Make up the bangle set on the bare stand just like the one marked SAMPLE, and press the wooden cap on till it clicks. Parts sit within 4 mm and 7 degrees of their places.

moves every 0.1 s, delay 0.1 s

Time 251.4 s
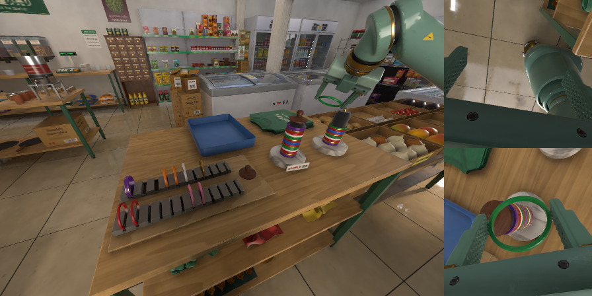C534 R594536374514579559584522450071e619528289 L386550265500600500594500534110e371515197 E480534

R548502533512493487500e508510491
R547505533513493488500e509510491
R546509533513494488500
R544513533512494488500
R542517534512494488500
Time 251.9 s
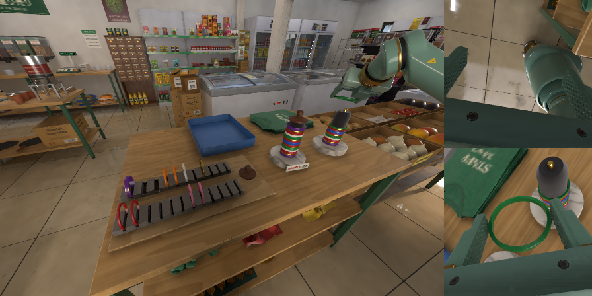C534 R618540392522562576592512464071e622534286 L386550265500600500594500534110e371515197 E480534

R540519534512494489500
R534519530511494490500
R529517525509495491500
R521513518507497493500
R513509512504498496500
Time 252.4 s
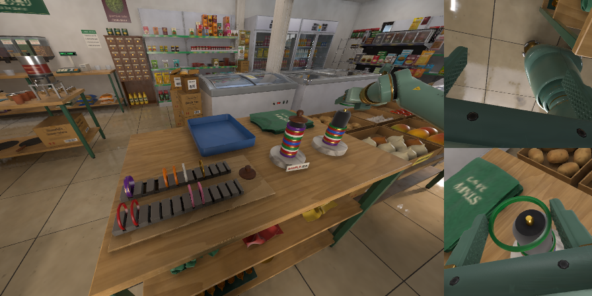C534 R635549407523544587596501473071e621538288 L386550265500600500594500534110e371515196 E480534

R507505506502499498500
hold
hold
hold
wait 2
R499500499
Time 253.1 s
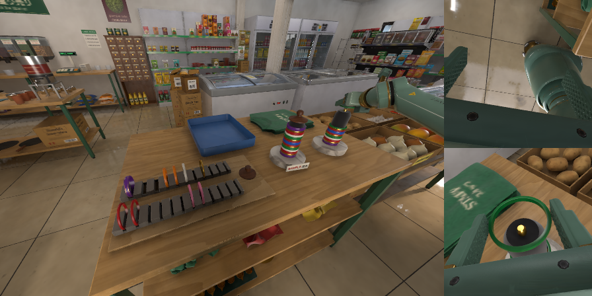C534 R637550408523542587597500474071e620538289 L386550265500600500594500534110e371515197 E480534

hold
hold
hold
R501504500
R501510500
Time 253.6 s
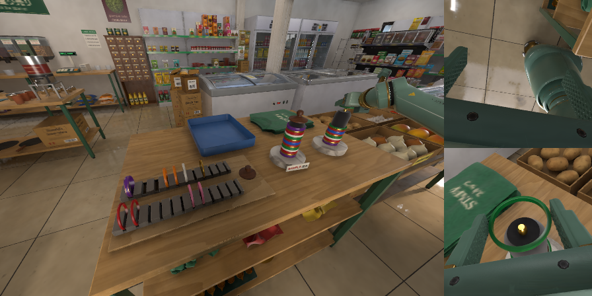C534 R637551408523542587597500474071e620538289 L386550265500600500594500534110e371515197 E480534

R500516500499500500500
R500520499
R500524499
R501526499
R500527499500499500500
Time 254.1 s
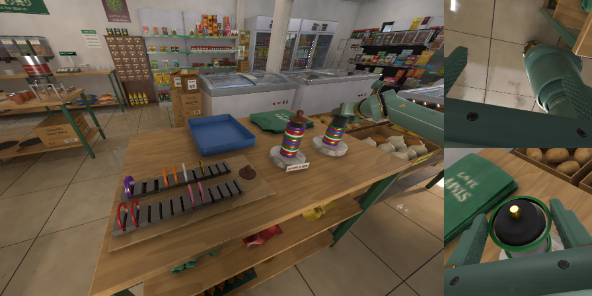C534 R637562408524543587597500474071e621541289 L386550265500600500594500534110e371515197 E480534

R500525499
R500519499
R500513500500500500517
hold
hold
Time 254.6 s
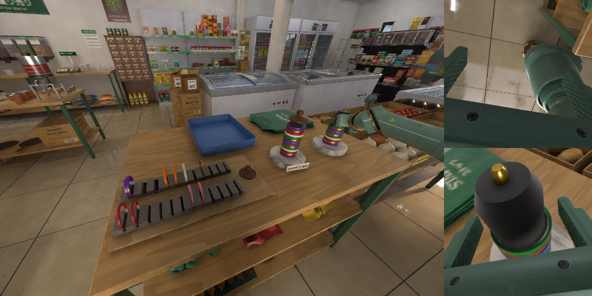C534 R637571408523543587597500475088e621543289 L386550265500600500594500534110e371515196 E480534

R500499499
R500500499
hold
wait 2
R499497493
R497495486499501501500
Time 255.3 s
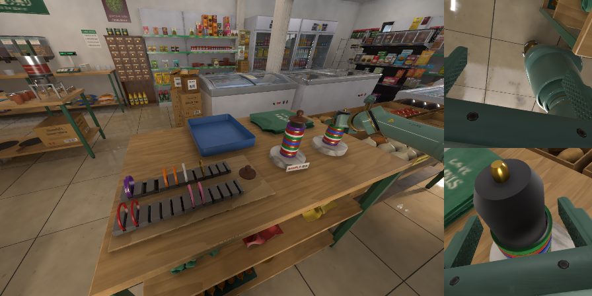C534 R637572408523543587597500475088e622543288 L386550265500600500594500534110e371515197 E480534

R494492476499501502500
R491489467498501502500
R487488458497501503500
R483488453496502504500
R476491454494503506500e512504470
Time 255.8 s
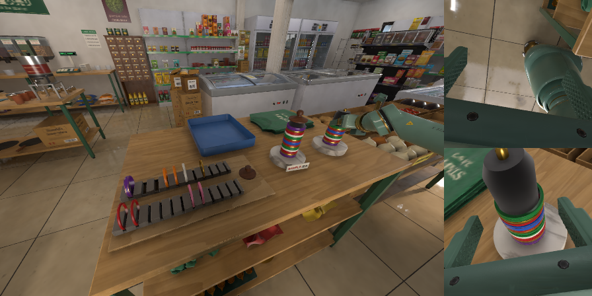C534 R632567391523547585596502472088e630543272 L386550265500600500594500534110e371515197 E480534

R469495457492504507500e508506478 Le499502500
R462500461491505509500
R458501464490505510500
R455504466489505511500
R453504470489506511500
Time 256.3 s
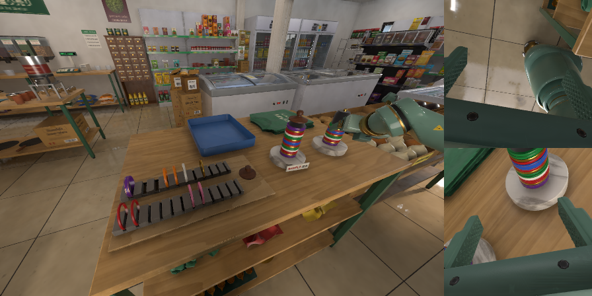C534 R613566370522562576592512463088e632544266 L386550265500600500594500534110e371515197 E480534

R451504473488506511500
R449503475488506511500
R448503477489506510500
R446503480489506510500
R446503482488506511500
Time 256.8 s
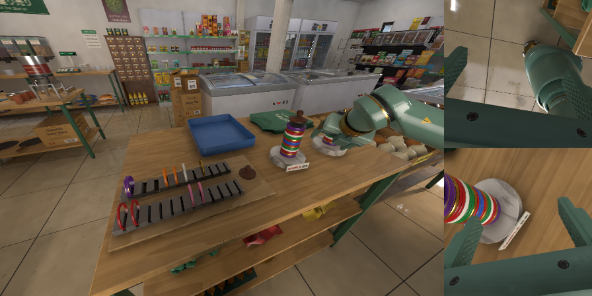C534 R587567357516578560584521450088e628541278 L386550265500600500594500534110e371515197 E480534

R445503484488506512500
R444502486489505511500e477488534
R443502488489505511500
R444501491489506511500
R443502492489506511500
